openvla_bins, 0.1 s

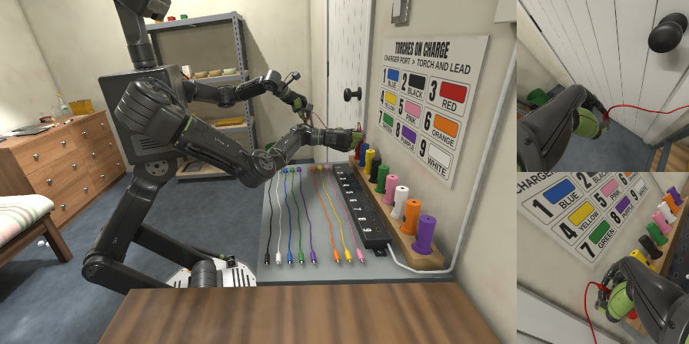R 366 -138 901, 94 -15 30, 33 36 -87, 1, tips 17 34 106, 19 56 108, 6 45 63, -10 43 56, -22 42 51. L 209 -239 1132, 41 90 18, -62 41 -67, 3, tips 15 -34 124, 16 -61 125, 7 -45 63, -10 -42 56, -22 -42 51. Base. Camera 1241, -11 -89 -44

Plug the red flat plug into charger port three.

128 129 128 124 129 128 0 128 128 128 128 128 128 127 128 128 128 128 128 128 128 128 128 128 128 128 128 128 0 128 128 128 128 128 128 128 128 128 128 128 128 128 128 128 128 128 128
